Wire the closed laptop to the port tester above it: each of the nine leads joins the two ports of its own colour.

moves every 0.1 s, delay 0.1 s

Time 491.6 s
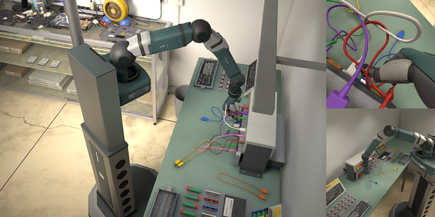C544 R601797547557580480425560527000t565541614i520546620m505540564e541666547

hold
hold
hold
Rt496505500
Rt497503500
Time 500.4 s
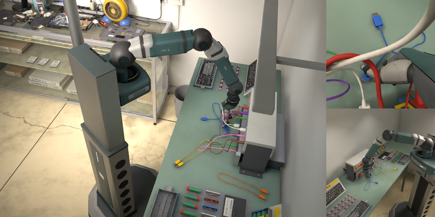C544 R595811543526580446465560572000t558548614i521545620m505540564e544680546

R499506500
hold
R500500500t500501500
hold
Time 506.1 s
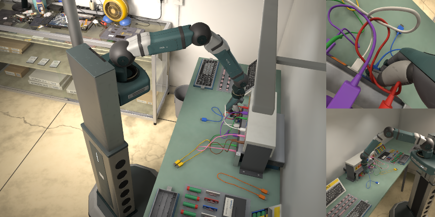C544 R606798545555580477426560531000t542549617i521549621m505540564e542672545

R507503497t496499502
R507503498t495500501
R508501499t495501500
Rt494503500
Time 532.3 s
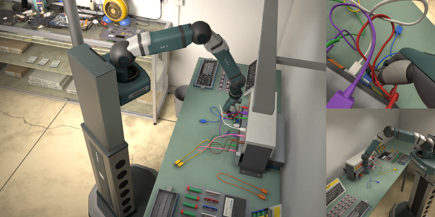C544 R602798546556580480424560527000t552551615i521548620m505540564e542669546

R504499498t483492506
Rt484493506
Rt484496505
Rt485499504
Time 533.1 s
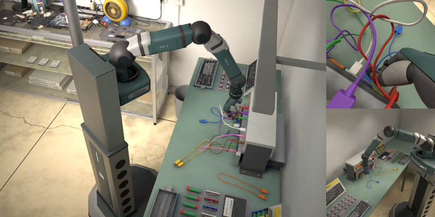C544 R603798546556580480425560527000t551553614i520551621m505540564e542669546

Rt482511499
hold
Rt482509500
hold
hold
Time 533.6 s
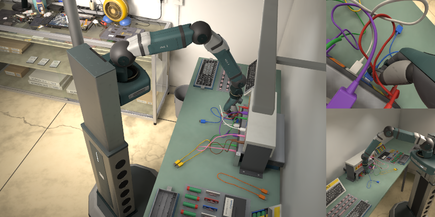C544 R603798546557580480425560527000t550554614i520551622m505540564e542669546

hold
R504501499
R505500498
R507500498
R508500498
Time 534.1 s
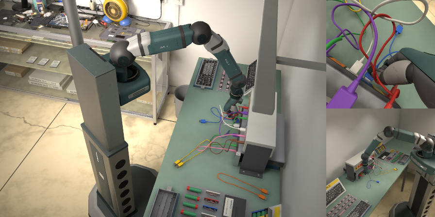C544 R603798546556580480424560527000t550555613i520552622m505540564e542670545

hold
R507501498
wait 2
R508501497
R509501495500500499500
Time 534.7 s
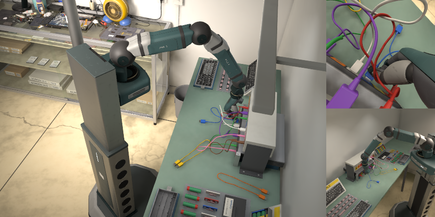C544 R603797546556580480424560527000t550557613i520554622m505540564e542670545

R509501495
R510501495
R511501496
R512501497
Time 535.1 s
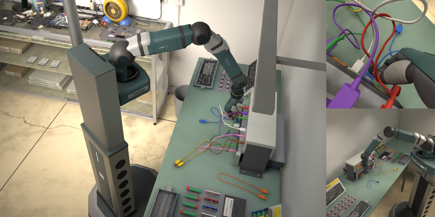C544 R604797546556580479424560527000t550558612i520556623m505540564e542670545

R512502496
hold
hold
R509502497
R506502498
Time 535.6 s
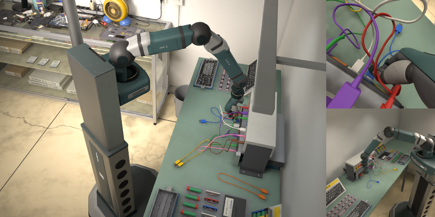C544 R604797546556580479424559527000t550558612i520556623m505540564e542670545

R504502498
R502502498500499498500
R502501498501499493500
R502500498501499489500
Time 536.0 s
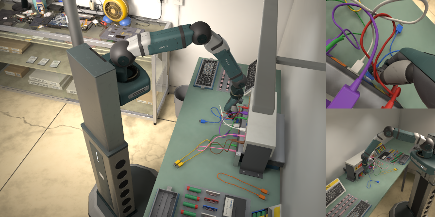C544 R603798546558579479426561527000t550557613i520555622m505540564e541668545

R501499498501500486500
R501500498502500485500
R501500498502500485500
R501499498502501485500
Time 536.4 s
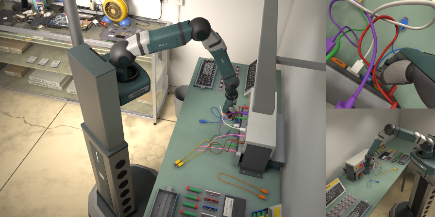C544 R603797546572567481439574529000t550556613i520556623m505540564e540664545

R501499498502501485500
R501499498502501487500
R502499498501501491500
hold
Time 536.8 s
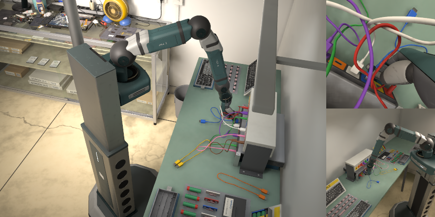C544 R603797545583553481454583533000t549556613i520557624m505540564e540663545

hold
hold
R505499498
R507499497
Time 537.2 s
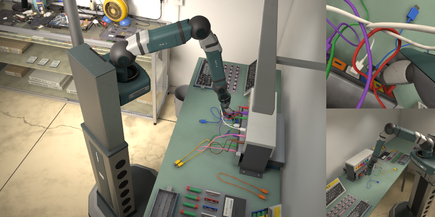C544 R603797546583552481456583533000t549556613i520557624m505540564e540663545

R509498497
R510498497
R512499496
R513499496
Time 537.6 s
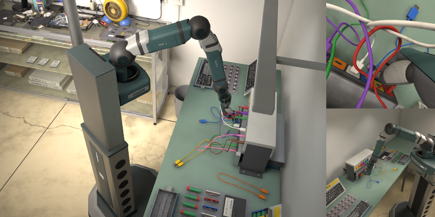C544 R603797545583552481455583533000t549557613i520558624m505540564e540663545

R514498496
R514498496
R514498496
hold
hold
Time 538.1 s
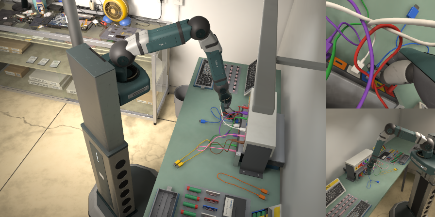C544 R603797545583553481455583533000t549559612i520559624m505540564e540663545

R515498497
R517497497
R517496496
R518496496
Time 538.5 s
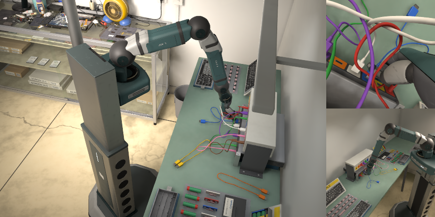C544 R604796545582553480455583533000t549560611i520560624m505540564e540663545

R518497495
R513500495
R514500496
R515500496
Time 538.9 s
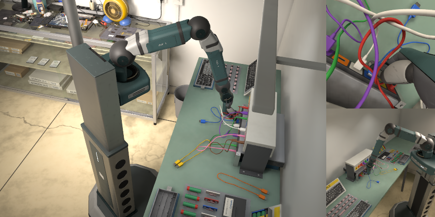C544 R605796545583553480455583533000t550562609i520558623m505540564e540664544

hold
hold
R510500498t485501504
R506500499t489500503i501489496
R503500500i501491497
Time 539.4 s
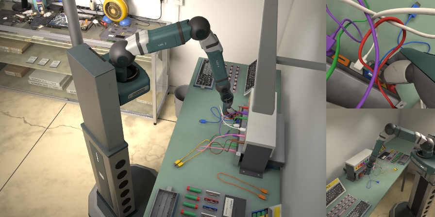C544 R605796545583553480455583533000t551562609i520558623m505540564e540663545

R500500501t489501503
R500500501
R500500500t489503502
hold
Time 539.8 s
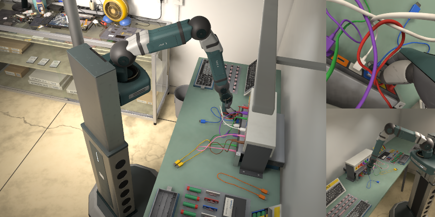C544 R605796545584552481456583533000t551560610i520557623m505540564e540663545

hold
Rt502494503i500499500
Rt501494503i500499500
Rt501494503i500499500
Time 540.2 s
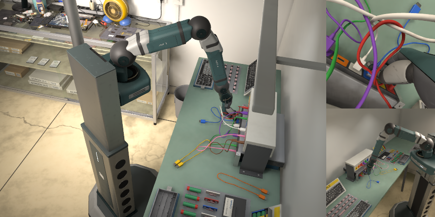C544 R605796545584551481456584533000t553557611i519557624m505540564e540663545

Rt501494503
Rt501494503
Rt501494503
Rt503494502i500500499
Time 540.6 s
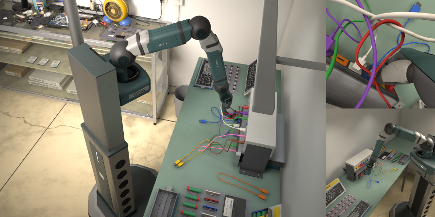C544 R605796545584551481456584533000t554550614i519557624m505540564e540663545

Rt504494501
Rt505494501
Rt505494500
Rt505494500
Rt505494500
R500499499t520488495
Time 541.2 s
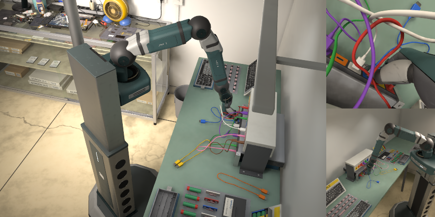C544 R605796545584551481456584533000t555548615i519557623m505540564e540663545

R499497499t531483488
R498495498t531483486
R494495496t528482487
R490495495t514487494
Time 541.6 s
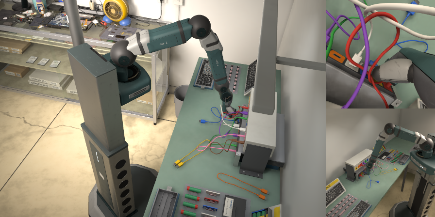C544 R605795546584551481456584533000t579538606i519557623m505540564e539662545

R490497502500499500500t487507508
R489500505499498500500t481514509
R489501502t479514508
R490501499t484509504
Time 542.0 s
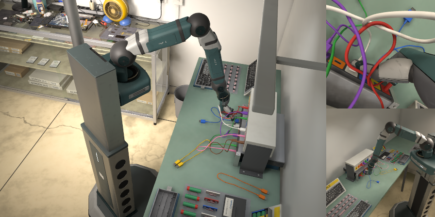C544 R600794547584551483456584532000t570541611i519557623m505540564e539660546

R493501497500501500500t489506503
R496502495t493503501
Rt497502500
R500500498
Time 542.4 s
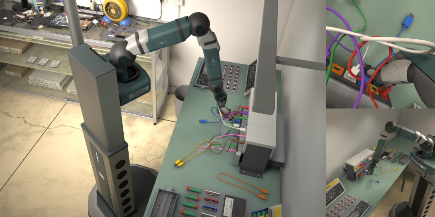C544 R598795545584551482456584532000t556549615i519557623m505540564e539660545

Ri500500501
hold
R500500500t489503501
hold
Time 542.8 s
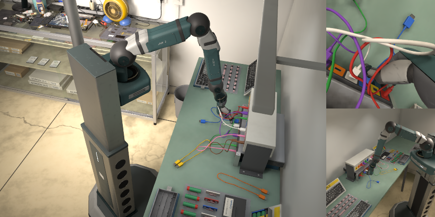C544 R598795545584551482456584532000t555549615i519557624m505540564e539659545

hold
hold
hold
hold
